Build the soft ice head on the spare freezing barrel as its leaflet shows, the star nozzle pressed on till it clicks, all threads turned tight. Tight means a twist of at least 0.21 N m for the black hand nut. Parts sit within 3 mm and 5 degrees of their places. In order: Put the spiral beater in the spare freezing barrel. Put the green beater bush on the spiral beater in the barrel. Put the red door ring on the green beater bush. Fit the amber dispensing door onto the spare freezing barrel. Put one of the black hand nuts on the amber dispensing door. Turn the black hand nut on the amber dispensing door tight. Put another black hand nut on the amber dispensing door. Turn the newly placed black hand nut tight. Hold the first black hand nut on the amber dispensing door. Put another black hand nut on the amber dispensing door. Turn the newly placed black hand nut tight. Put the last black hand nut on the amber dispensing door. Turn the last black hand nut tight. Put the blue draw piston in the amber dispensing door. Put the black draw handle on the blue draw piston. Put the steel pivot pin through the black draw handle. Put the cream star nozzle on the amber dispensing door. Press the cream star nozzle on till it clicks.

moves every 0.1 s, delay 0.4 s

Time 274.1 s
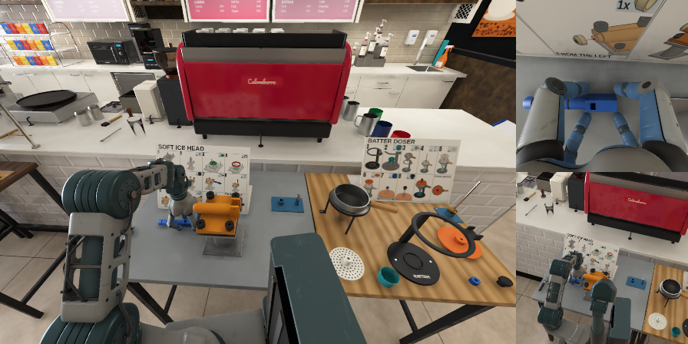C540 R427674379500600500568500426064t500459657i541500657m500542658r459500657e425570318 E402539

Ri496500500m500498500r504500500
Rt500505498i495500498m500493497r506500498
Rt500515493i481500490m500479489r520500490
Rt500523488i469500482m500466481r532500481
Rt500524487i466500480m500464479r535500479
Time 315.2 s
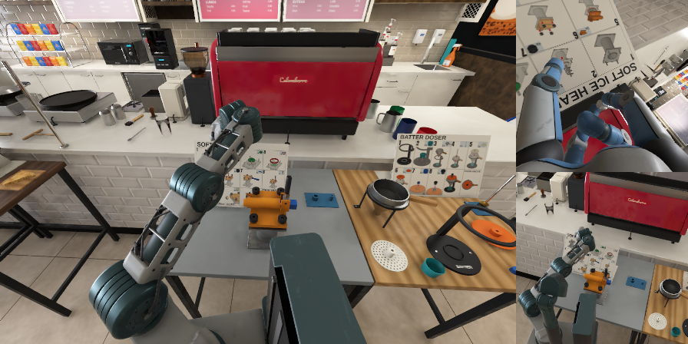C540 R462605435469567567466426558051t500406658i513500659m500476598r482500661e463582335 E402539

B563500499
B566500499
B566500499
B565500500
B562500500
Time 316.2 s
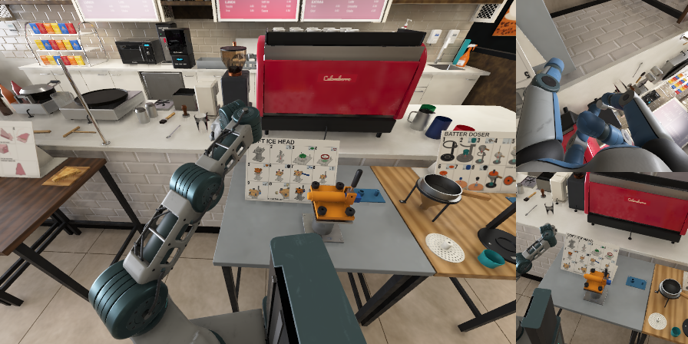C540 R462605435469567567466426558051t500406658i513500659m500476598r482500661e464582335 E402539

B513500500
B504500499
B502500495
B504500488
B507500481
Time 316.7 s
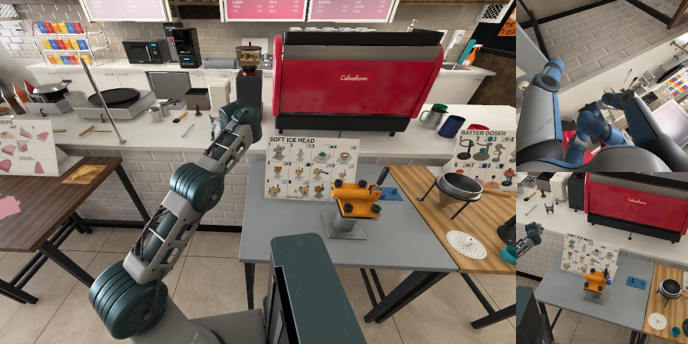C540 R462605435469567567466426558051t500406658i513500659m500476598r482500661e464582335 E402539

B509500475
B511500469
B514499463
R501500500 B516499458
B518499454
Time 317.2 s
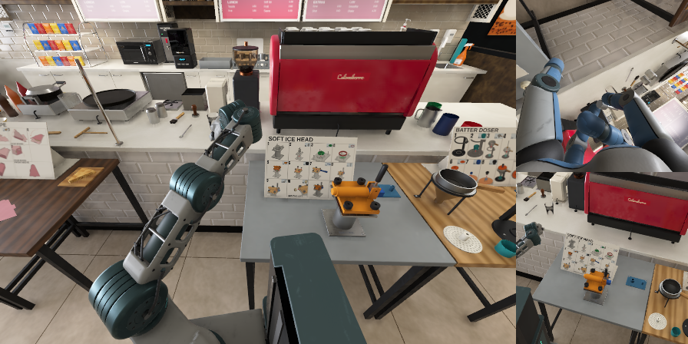C540 R462605435469567567466426558051t500406658i513500659m500476598r482500661e464582335 E402539

B520499450
B522499444
B524499439
B525498435
B527498431
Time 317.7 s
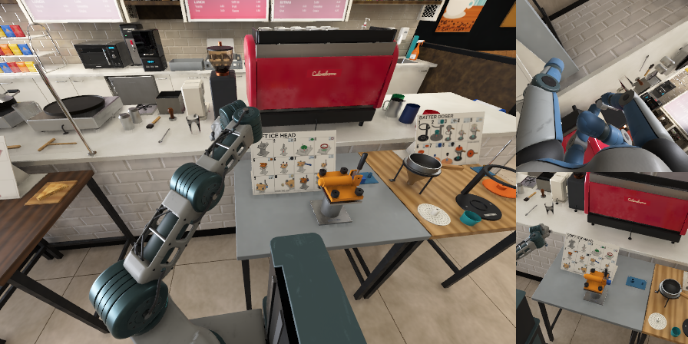C540 R462605435469567567466426558051t500406658i513500659m500476598r482500661e464582335 E402539

R501499500 B528498428
B529498426
R501500500 B530498423
B532497421
B532497418
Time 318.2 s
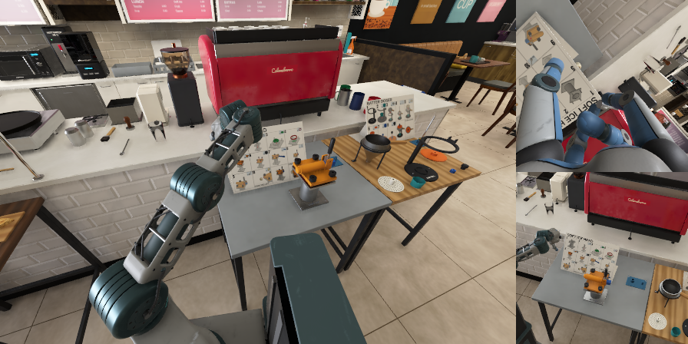C540 R462605435469567567466426558051t500406658i513500659m500476598r482500661e464582335 E402539

B532497418
B533497419
B533497418
B533497417
B532497417
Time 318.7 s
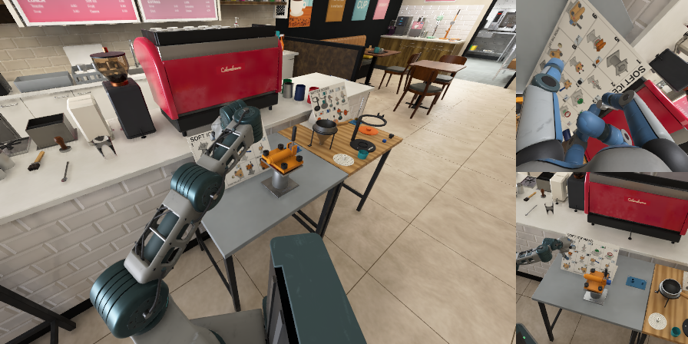C540 R463605435469567567466426558051t500406658i513500659m500476598r482500661e465582336 E402539

B532497418
B531497420
B531497423
B530497425
B529497428
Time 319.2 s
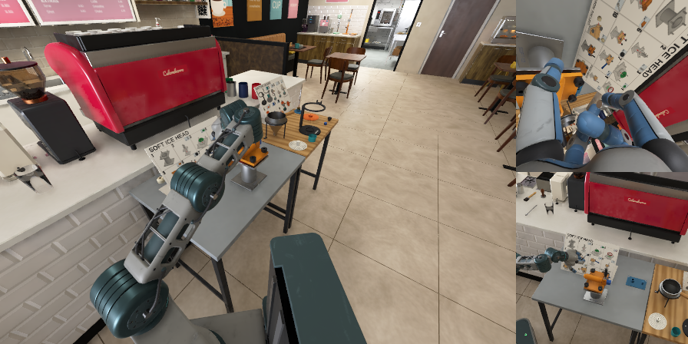C540 R463605435469567567466426558051t500406658i513500659m500476598r482500661e464582335 E402539

B527498431
B526498435
B525498437
B523498441
B521498446
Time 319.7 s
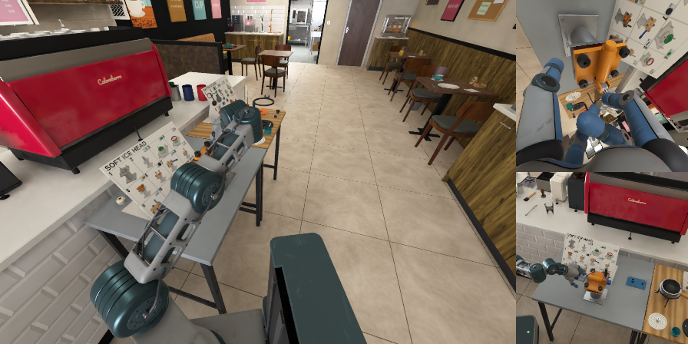C540 R463605435469567567466426558051t500406658i513500659m500476598r482500661e464582335 E402539

R499500500 B519498451
B517498456
B515498462
B513498467
B510499473
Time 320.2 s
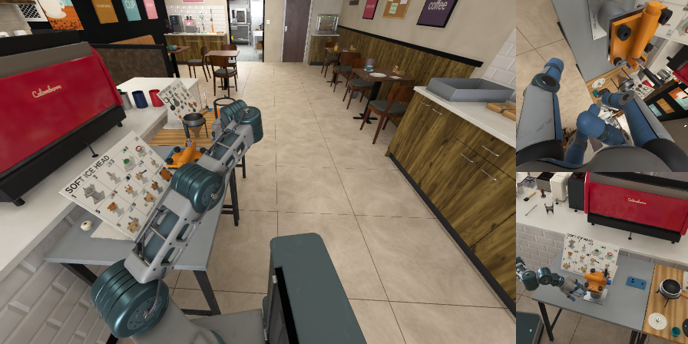C540 R463605435469567567466426558051t500406658i513500659m500476598r482500661e464582335 E402539

B508499479
B506499483
R499500499 B504499488
hold
R499499500
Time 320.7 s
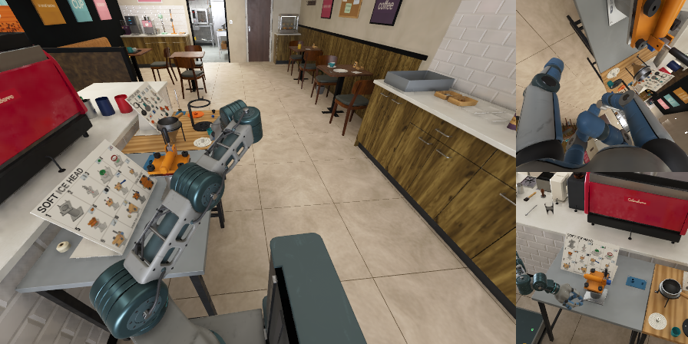C540 R463605435469567567466426558051t500406658i513500659m500476598r482500661e464582335 E402539

hold
hold
hold
hold
hold
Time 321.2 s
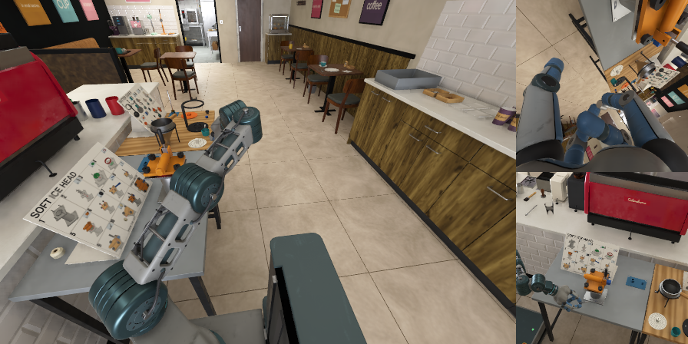C540 R462605435469567567466426558051t500406658i513500659m500476598r482500661e464582335 E402539

hold
hold
R489507505502493496500 B500500500
R477514511504485492500
R469522516506477488500
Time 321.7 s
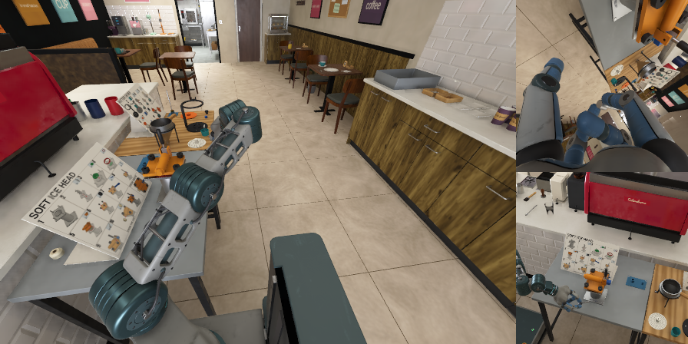C540 R462605435469567567466426558051t500406658i513500659m500476598r482500661e464582335 E402539

R467526518508472484500e497515523
R465527518511469482500e495516523
R462526516512467482500e495514524
R460522514513466484500e497513525
R459518511513467485500e496510525
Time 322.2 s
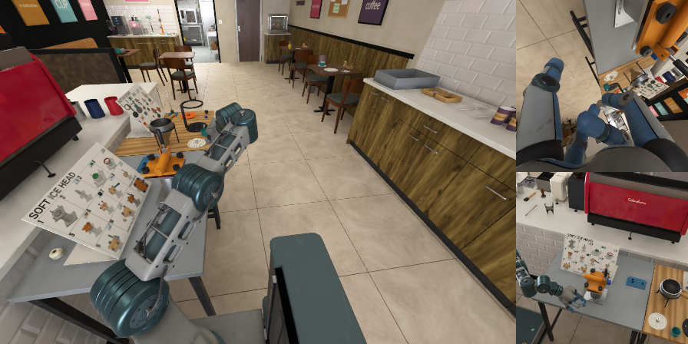C540 R452612440462568563443429542051t500406658i513500659m500476598r482500661e463587343 E402539

R458513506512470488500e493504519
R459508502510475491500e493502518
R466504500507482494500
R474501499504489497500
R484499498502495499500
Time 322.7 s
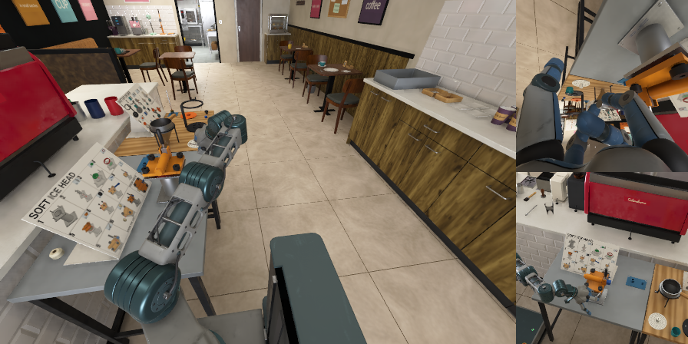C540 R433623447449569552416447489051t500406658i513500659m500476598r482500661e461593353 E402539

hold
hold
hold
R491500499
R483500497
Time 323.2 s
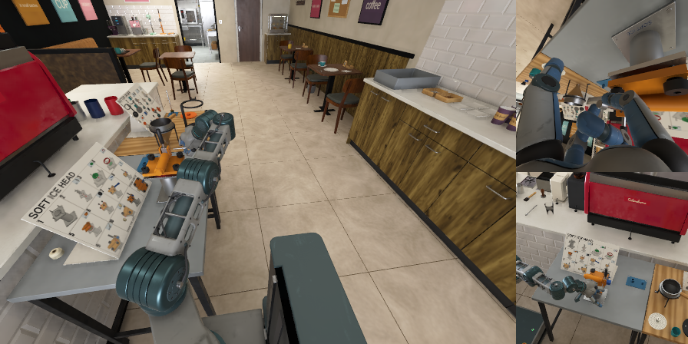C540 R417625447442569543419458458051t500406658i513500659m500476598r482500661e457594359 E402539

R481500497500501500500
R487500498
R493500499
hold
hold
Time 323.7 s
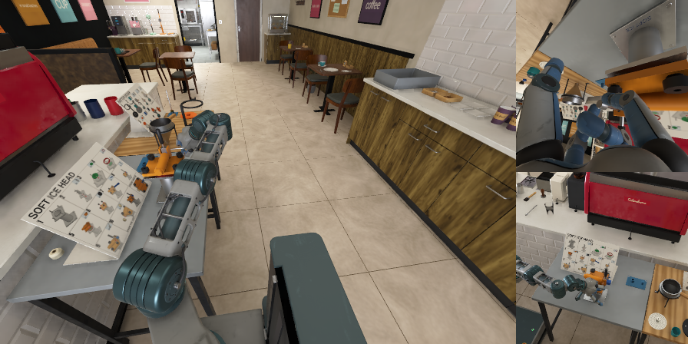C540 R413625446442569543419458458051t500406658i513500659m500476598r482500661e454594358 E402539

hold
R494500499
R488500498
R485499497
R487499498
R488500498
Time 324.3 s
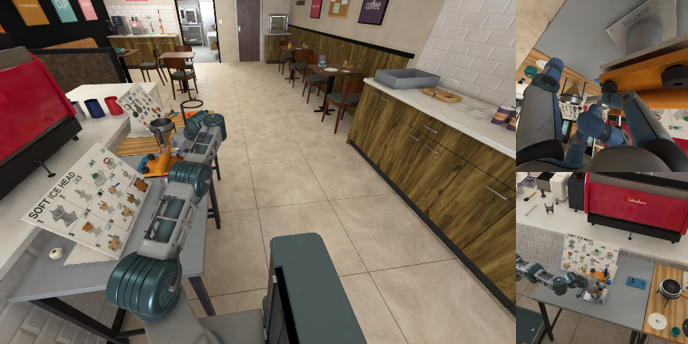C540 R409625446442569543419458459051t500406658i513500659m500476598r482500661e451594357 E402539

R489500498
R493500499
hold
R500500500
hold
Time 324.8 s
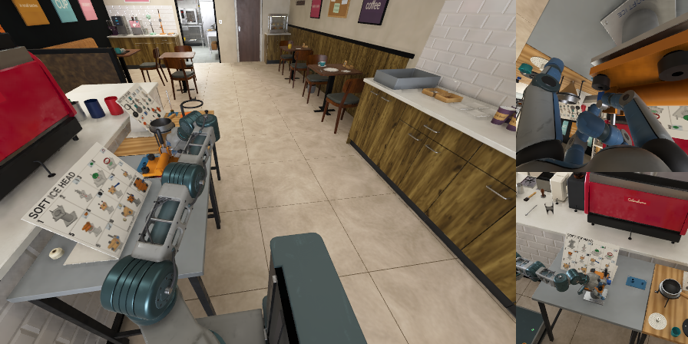C540 R403625445442569543419458459051t500406658i513500659m500476598r482500661e447595356 E402539

Ri505500500r495500500
hold
hold
Ri505500500r496500500
Ri505500500r496500500
Rr495500500
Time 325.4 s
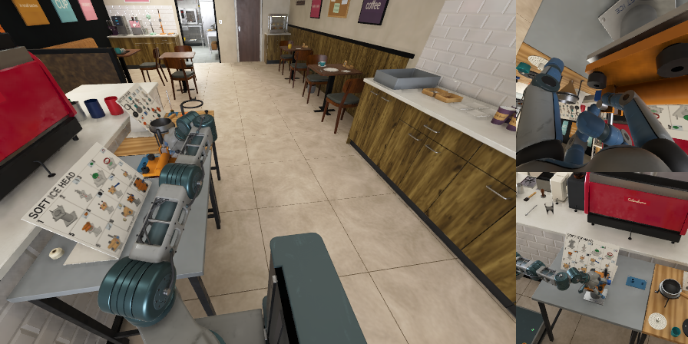C540 R401625445442569543419458459051t500406658i513500659m500476598r482500661e446595355 E402539

Ri505500500
Ri504500500r496500500
Ri504500500r496500500
Ri504500499r497500499
hold
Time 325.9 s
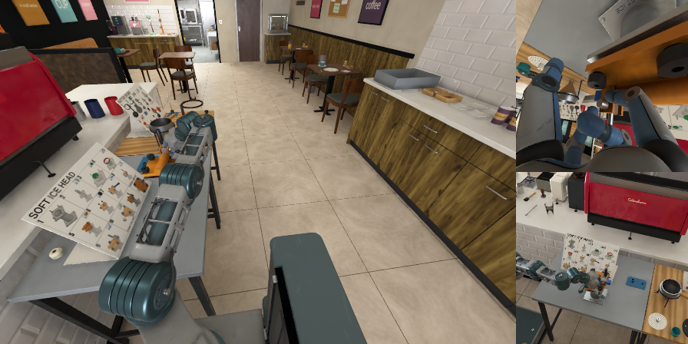C540 R401625445442569543419458459051t500406658i521500659m500476598r475500661e446595355 E402539

Rr500500499
Ri500500499r502500498
R502498500r503500498
R512490501
R522481500499501500500r502500499
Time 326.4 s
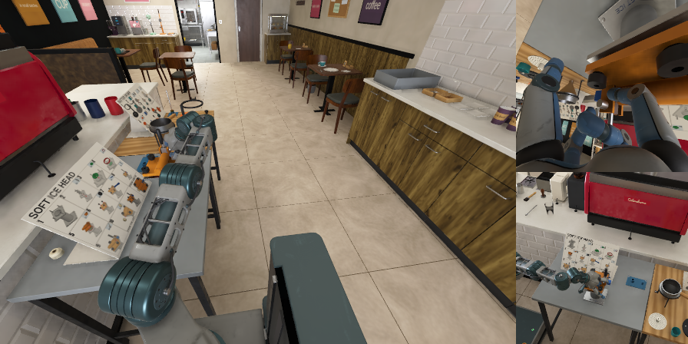C540 R401625445442569543419458459051t500406658i526500658m500476598r470500660e446595355 E402539

R522477483494508500500
R511477461489514501500e488469462
R492478444485517501500e474460448
R483481439481517501500e472460449
R476484439481517501500e471465451
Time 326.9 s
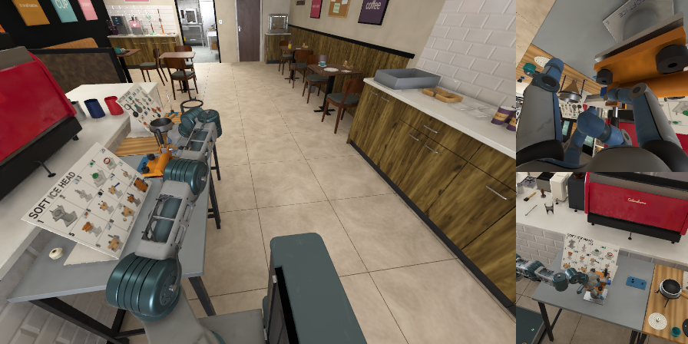C540 R407620444443570544418457462051t500406658i526500657m500476598r473500658e449592356 E402539

R470485440483516500500
R465486439486515499500
R464488441489515498500
R463490442492514498500
R462490441494513498500
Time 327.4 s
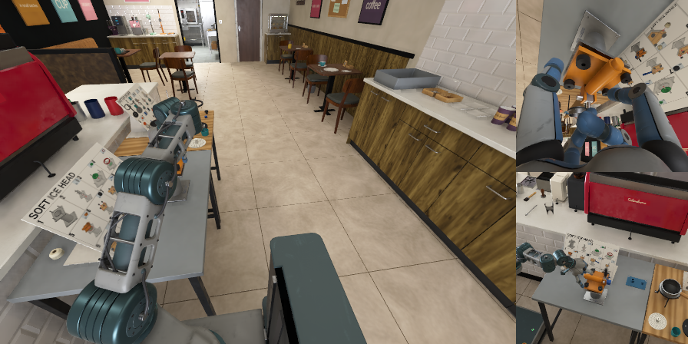C540 R402610415454580538414449501051t500406658i526500657m500476598r474500658e438574332 E402539

R463492442494513498500
R463494445494512498500
R465496451493511498500
R469498458493511498500e487501470
R474500467494509498500
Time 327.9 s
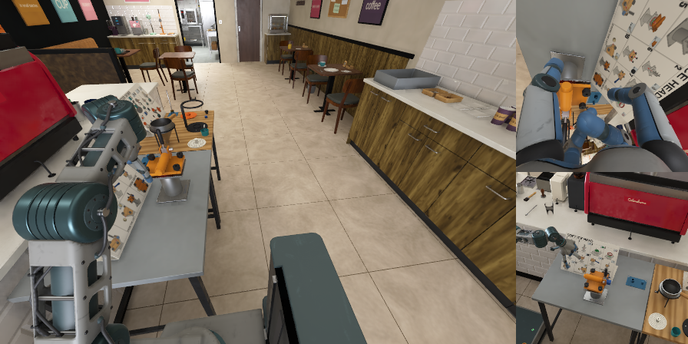C540 R383604385464586535417453531051t500406658i526500657m500476598r474500658e423564302 E402539

R479501475495507498500
R488501487497504499500
R495501496
hold
hold
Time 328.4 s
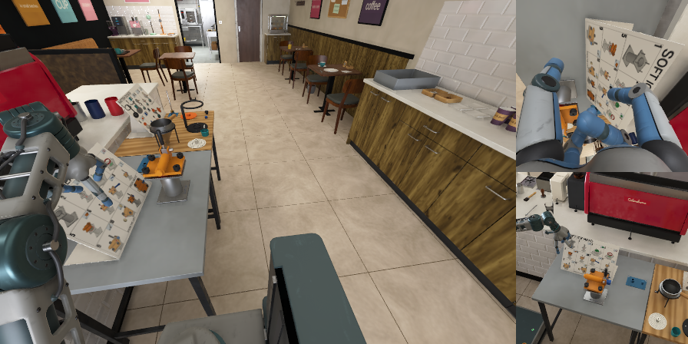C540 R367604363473591531424460551051t500406658i526500657m500476598r474500658e415563283 E402539

B504500500
B515500500
B531500501
R497501500 B544500502
B552500502
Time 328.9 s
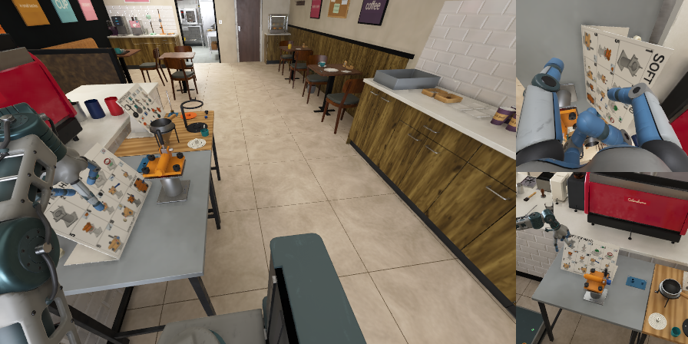C540 R364604360474592530425461554051t500406658i526500657m500476598r474500658e414563281 E402539

B553500502
B549500502
B540500501
B526500501
B511500500
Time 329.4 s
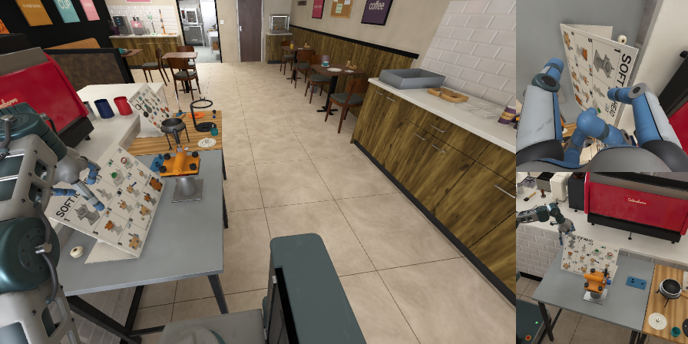C540 R365604360474592530425461554051t500406658i526500657m500476598r474500658e414563281 E402539

hold
hold
hold
hold
hold
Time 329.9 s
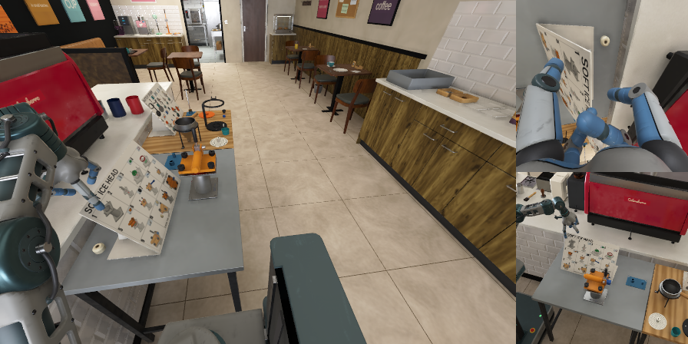C540 R365604360474592530425461554051t500406658i526500657m500476598r474500658e414563281 E402539

hold
hold
E503500
E521498
E551495
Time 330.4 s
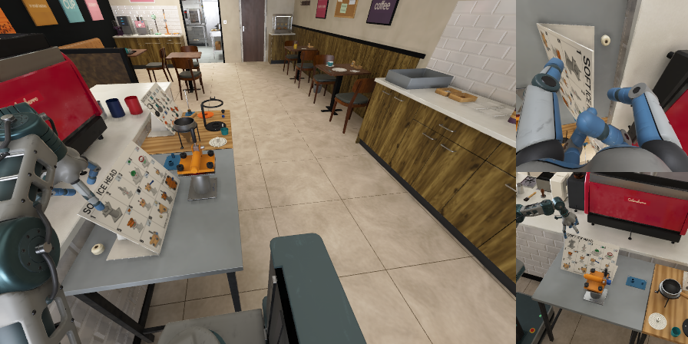C540 R365604360474592530425461554051t500406658i526500657m500476598r474500658e414563281 E402539

E579492
E592491
E582492
E554495
hold
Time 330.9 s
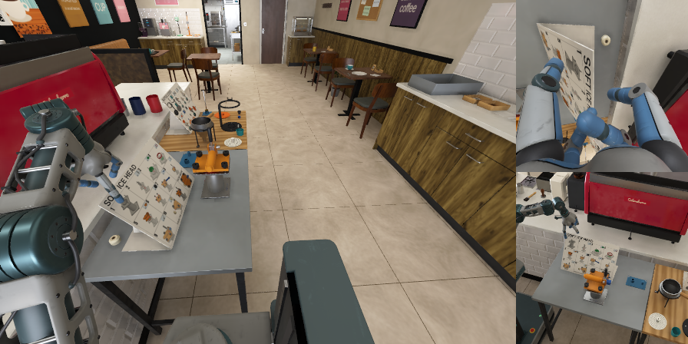C539 R382604376478592533432461563051t500406658i526500657m500476598r474500658e421564291 E409539

hold
hold
hold
hold
hold
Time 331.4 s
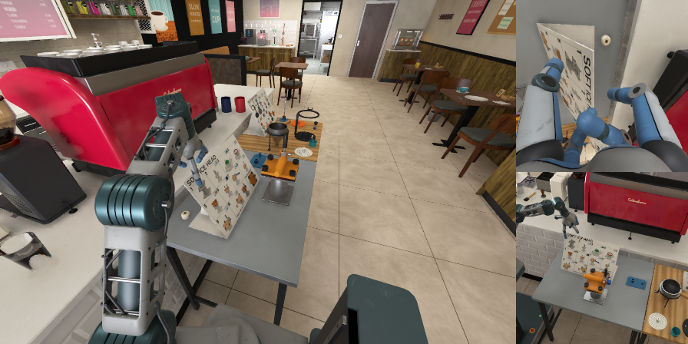C537 R438605406490592538457461582051t500406658i526500657m500476598r474500658e446564313 E429537

Rt500499498i504500499r496500499
Rt500509502
Rt500520506i504500499r496500499
Rt500520505i506500500r495500500
Rt500520504i507500501r494500500
Rt500519502i507500501r493500500
Rt500518501i507500501r493500500
Rt500514500i507500501r493500501
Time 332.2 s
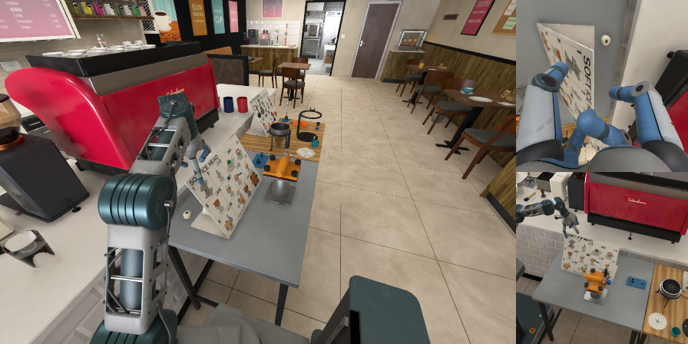C537 R439605406490592539457461582039t500419661i530500656m500476598r470500657e447564314 E429537

Rt500510499i507500500r493500501
Rt500508498
Rt500507498r497500500
Rt500506498i501500500
Rt500519496
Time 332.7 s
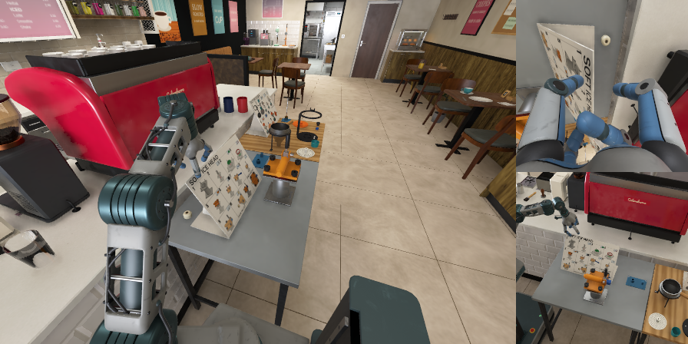C537 R439605406490592539457461582012t500446663i540500658m500476598r461500657e447564314 E429537

Rt500510501
Rt500516497
Rt500518494
Rt500518493
Rt500518492
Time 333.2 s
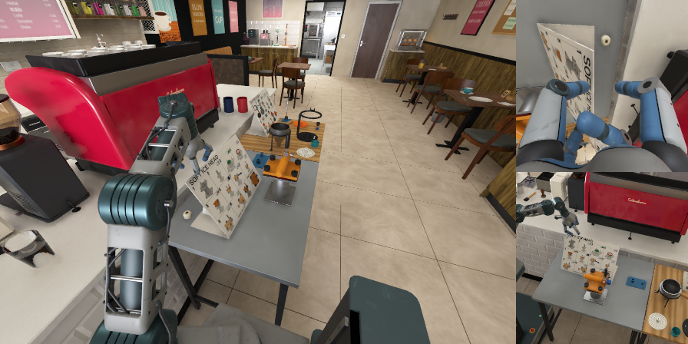C537 R439605406490592539457461582000t500462660i543500658m500476598r457500658e447564314 E429537

Rt500517491
Rt500516490
Rt500515490
Rt500513491
Rt500511493
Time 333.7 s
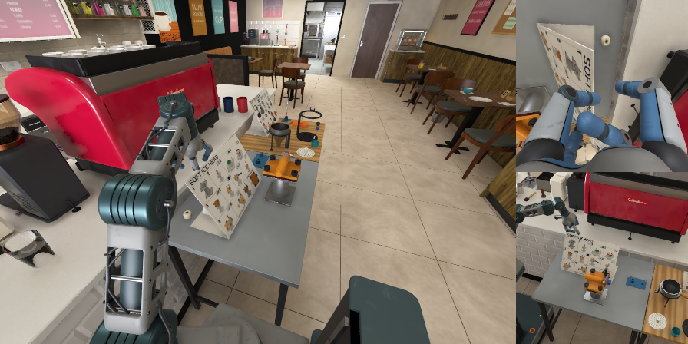C537 R439605406490592539457461582000t500486652i543500658m500476598r457500658e447564314 E429537

Rt500510493
Rt500510493
R501499497t500510493
R503496485t500509492
R507491469501500500500t500509492
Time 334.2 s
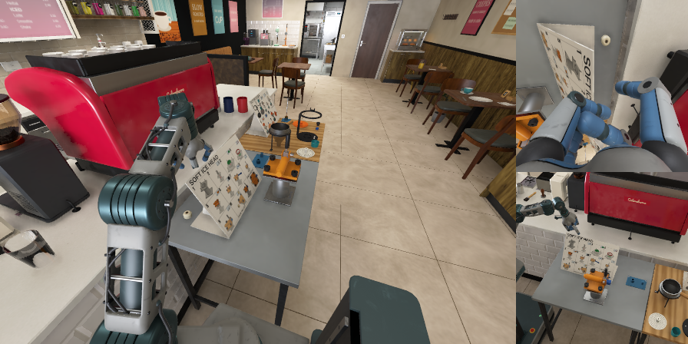C537 R439605406490592539457461582000t500508638i543500658m500476598r457500658e447564314 E429537

R510486453502500499500t500509491
R511484444502500499500t500509492
R510483439502499499500t500509492
R506485442502498498500t500509492m500497500e499482435
R489496469t500509491e492489462
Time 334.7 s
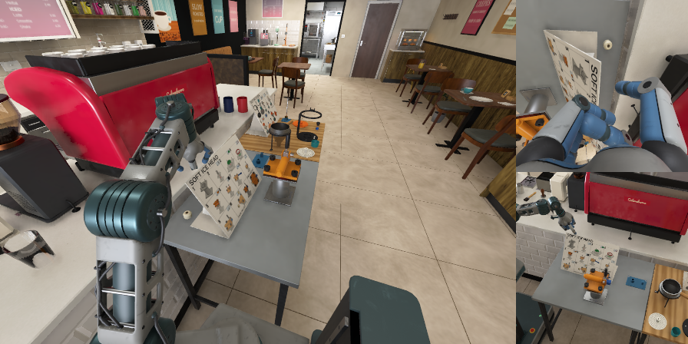C537 R441603397490591540457460581000t500516632i543500658m500479598r457500658e447562306 E429537

R471509503498500498500m500497500
R463520534492501498500t500509491m500496499
R464522547488501498500m500496499
R470520545487500497500m500496499
R476517537487499497500m500496499
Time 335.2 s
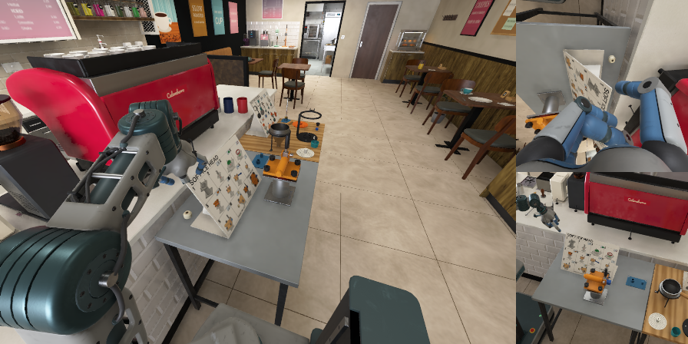C537 R440597375491590544455457579000t500520630i543500658m500481597r457500658e447554277 E429537

R480514531488499498500t500507492m500496499
R484513528489497498500m500496499e498505555
R489511521491494498500e506495542
R493509514493492498500m500496499e512489531
R494508510494490499500e515489527
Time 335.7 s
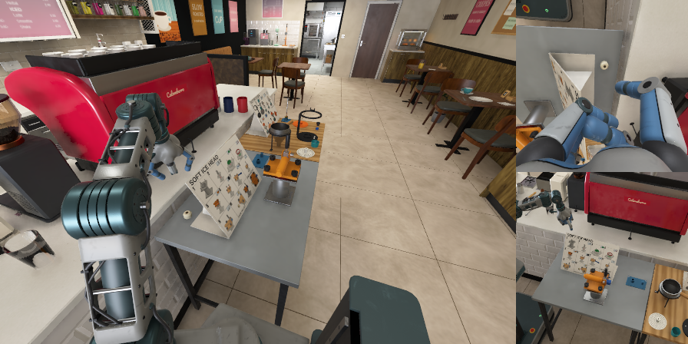C537 R424607394496597523454478586000t500522629i543500658m500482596r457500658e439562307 E429537

R494509512494490499500e517491528
R495509512493490499500m500496499e515496529
R496513509494491499500e508502525
R496533504496494499500e502502511
R496554501e497501500
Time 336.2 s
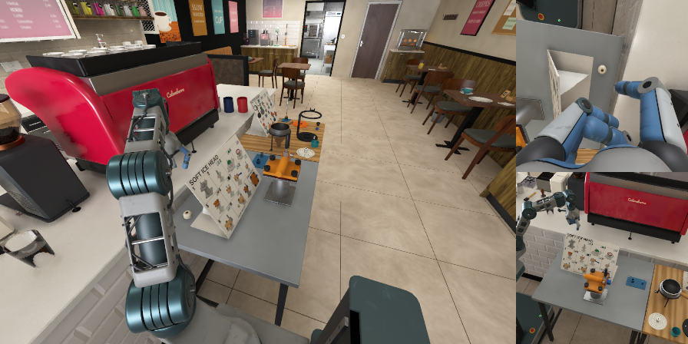C537 R419611403499600507442493581000t500522628i543500658m500482596r457500658e440562330 E429537

R498564499
R500562499m500496499
R500554500
R499546500
R499540499
